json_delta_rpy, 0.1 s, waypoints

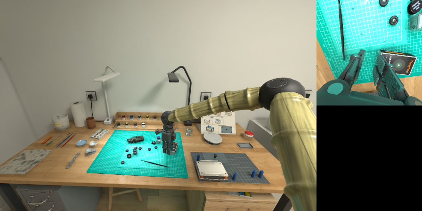R 766 -183 70, -2 -2 -100, 77 -64 0, 31. Base. Camera 142 -16 646, 91 -15 -38, -16 -99 0

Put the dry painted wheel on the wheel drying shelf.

{"arm": {"position": {"x": 63.9, "y": 80.7, "z": -10.0}, "rotation": {"roll": 0.3, "pitch": -0.6, "yaw": -10.8}}, "base": {"forward": 0.4, "left": 0.0, "turn_left": 0.0}}
